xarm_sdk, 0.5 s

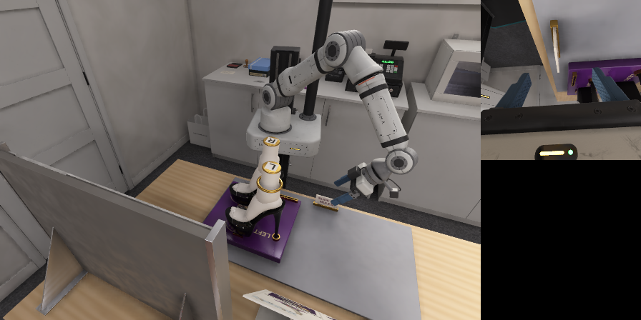R 466 278 99, -9 -62 -78, 99 -13 0, 90. Base. Camera 1154 132 702, -77 -22 -59, -26 96 -2
arm.set_servo_cartesian([466.1, 277.7, 99.4, -179.8, 38.7, 82.5])
arm.set_gripper_position(698)
base.move(0.0, 0.0, 0.0)

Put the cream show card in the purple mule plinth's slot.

arm.set_servo_cartesian([462.1, 280.4, 94.8, -180.0, 38.8, 80.8])
base.move(-0.1, 0.0, 0.0)
